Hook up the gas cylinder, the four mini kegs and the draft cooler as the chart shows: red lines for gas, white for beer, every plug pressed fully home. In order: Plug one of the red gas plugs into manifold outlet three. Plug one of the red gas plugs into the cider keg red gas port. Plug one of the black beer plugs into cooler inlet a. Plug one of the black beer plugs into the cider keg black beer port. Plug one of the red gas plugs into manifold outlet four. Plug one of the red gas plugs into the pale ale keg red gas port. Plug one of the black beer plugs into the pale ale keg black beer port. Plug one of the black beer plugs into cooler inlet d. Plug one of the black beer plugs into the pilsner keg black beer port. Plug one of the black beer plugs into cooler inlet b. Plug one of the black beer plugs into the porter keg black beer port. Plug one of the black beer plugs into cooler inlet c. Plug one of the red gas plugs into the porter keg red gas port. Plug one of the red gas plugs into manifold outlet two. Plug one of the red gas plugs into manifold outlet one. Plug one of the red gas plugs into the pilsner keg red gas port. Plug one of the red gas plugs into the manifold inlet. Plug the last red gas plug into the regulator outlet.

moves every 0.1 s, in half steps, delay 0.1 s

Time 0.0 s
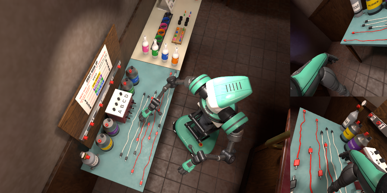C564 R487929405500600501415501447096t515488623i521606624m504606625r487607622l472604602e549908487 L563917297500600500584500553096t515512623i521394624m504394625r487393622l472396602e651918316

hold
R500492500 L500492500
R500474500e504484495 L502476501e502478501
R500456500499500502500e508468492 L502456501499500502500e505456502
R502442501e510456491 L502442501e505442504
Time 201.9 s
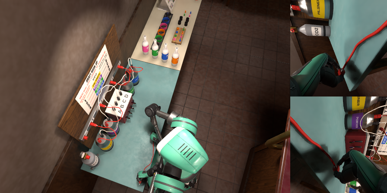C564 R505953374519570569403500526004t515533624i516561625m506544570r490540562l479540556e499870399 L472956272473571435592499461005t515468624i516440625m506456571r490460563l479461556e485897215

R433418468502474496500m500500497r500500497l500500498e478424495 L447448531500524500500m500500497r500500497l500500498
R428422466502472496500e483422494 L439454528500526500500t505465483m500500497r500500497l500500498
R426420465501472498500m500500497r500501497l500500498e491422496 L437456524500526500500
R426420465501474498500e495420496 L433458523500526500500t507465483m500500497r500499498l500499498
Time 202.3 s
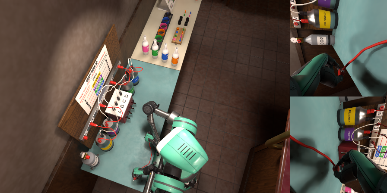C564 R491936368508569572400503508005t514533624i516561625m506544567r490540559l479540554e495855398 L460946279462571441584499445005t513468624i516440625m506456567r490460559l479460554e480891214

R428420466502474496500m500500497l500501498e501418498 L434458521501526498500
R430418466502472496500 L434456521501528498500
R433414468502472496500m500501498r500501499 L433454518502528501500m500499498r499499498l500499499
R438412468499472497500 L434454516502528501500
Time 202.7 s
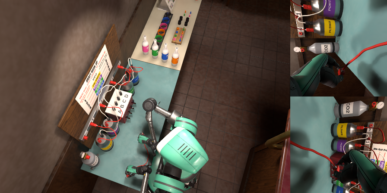C564 R476920361496568573401505489005t514533624i516561625m506544564r490541557l478541552e495839398 L446937283452571449572499431005t514468624i516440625m507456564r490459558l479460552e476882209

R440410467499472497500e528428510 L434450515500528500500
R445408467501472498500r499502499 L435448513501528498500r500498499l500499499
R447404466502472496500 L438446512503530499500
R452402465502472496500 L441444509502530501500
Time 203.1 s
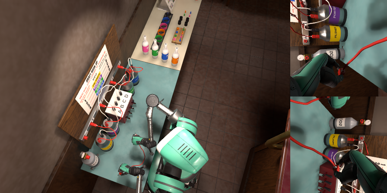C564 R463902354483568572405507470005t514533624i516561625m506545563r490542556l478541551e500825400 L433928287443572459557499418006t514468624i516440625m507455563r490458556l478458551e476872204

R456400465500470496500 L446440509502530501500
R458400466499470497500t506534484e539456515 L450438508501528498500
R456400467501470498500e536460514 L455436508501528498500
R447406467501468498500e529470509 L459434508500530500500
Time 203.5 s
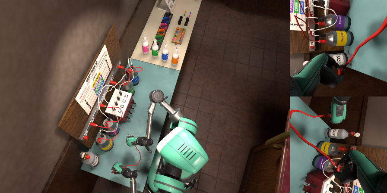C564 R454882347471568567413510452005t515533624i516561625m506545563r490543556l478541551e508815403 L422916289436572472539499408006t514468624i516440625m507455563r490457556l478458551e478863199

R436414471502468496500 L463432505500530500500
R418432479500468496500 L465430504501530498500
R404450485500468496500 L467426505503530499500
R394470497500468496500e486516498 L469426506503530499500
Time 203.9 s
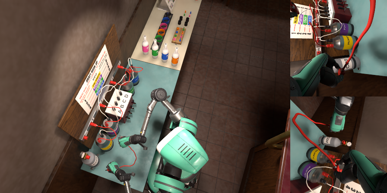C564 R439866341459569560426513434005t515533624i516561625m506545563r490543556l478541551e511811404 L414902291432572486519499402006t514468624i516440625m507455563r490457556l478458551e480856196

R390482501501468498500e479520493 L471424507500530500500
R386492504501470498500e471526487 L471424507500530500500
R386496504501470498500e464532482 L469426510500530500500t508465483i507535481
R386502504501470498500e459538475 L462434516501530498500
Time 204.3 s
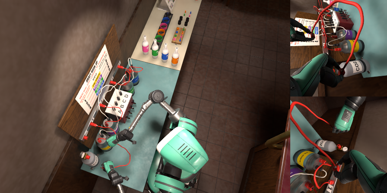C564 R417862340449570550442516420005t515533624i516561625m506545563r490543556l478541551e507815402 L408887292430572501499500400006t514468624i516440625m507455563r490457556l478458551e481852195

R386510504501472498500e454544466 L454446523501530498500
R389526503501474498500e451552458 L448462534501528498500e454498539
R397536500501476498500e450556451 L443476540500526500500
R415542499501480498500e458554453 L447490540500522500500t502465483
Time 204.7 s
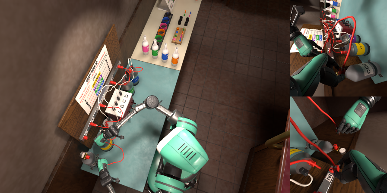C564 R394864341442571540459517411005t515533624i516561625m506545563r490543556l478541551e498823395 L398877298433572514479500402006t519468624i516440625m507455563r490457556l478458551e474851200

R435542499500486500500 L459504534500516500500
R455530502500490500500 L473506525502510501500
R472520505 L486506518502506501500
R488508503 L494502508
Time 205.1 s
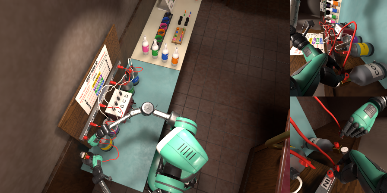C564 R381871341439571535468517407005t515533624i516561625m506545563r490543556l478541551e490832386 L390878305435573522469501405006t519468624i516440625m507455563r490457556l478458551e466852209

R497504501 Lt500465483
hold
hold
R500500500t506535484
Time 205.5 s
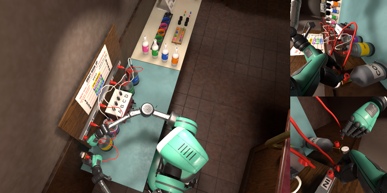C564 R380872341439571535468518407005t515533624i516561625m506545563r490543556l478541551e490834385 L390878305435572522468501405006t518468624i516440625m507455563r490457556l478458551e465853210

hold
hold
hold
hold
hold
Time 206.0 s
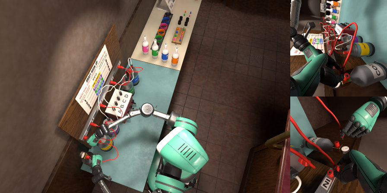C564 R380872341439571535468518407005t515532624i516561625m506545563r490543556l478541551e490834385 L390878305435572522468501405006t517468624i516440625m507455563r490457556l478458551e465853210

L500498500
R501508503 L500506500500502500500
R500520504 L499518502t501466484
R501534507 L497532503499502497500
R500540509 L494540504499502497500
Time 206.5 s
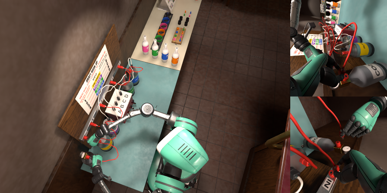C564 R380874342439571535468518407005t515532624i516561625m506545563r490543556l478541551e490835385 L390880306435572523468501405006t516468624i516440625m507455563r490457556l478458551e465853210

R498538510498500499500 L493538506
R493530510 L490530507500502500500
R492518508 L489516506
R491506505 L488506503
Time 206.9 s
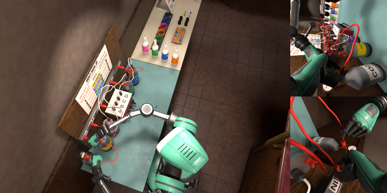C564 R379882343439572534468517407005t516532624i516561625m506545563r490543556l478541551e489839386 L388887307436573524466501406005t514468624i516440625m507455563r490457556l478458551e464856212

R488500503 L488500503
R485500504 L485498504
R485500504 L487498505
R487498505 L487498505
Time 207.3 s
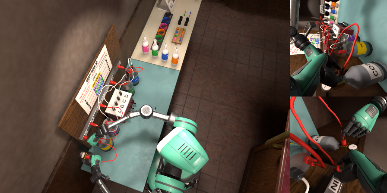C564 R377882344439572534468517407005t516532624i516561625m506545563r490543556l478541551e488841384 L385888308436573524466501406005t514468624i516440625m507455563r490457556l478458551e462857214

R489498504 L489498504
L494498504500500500500
hold
hold
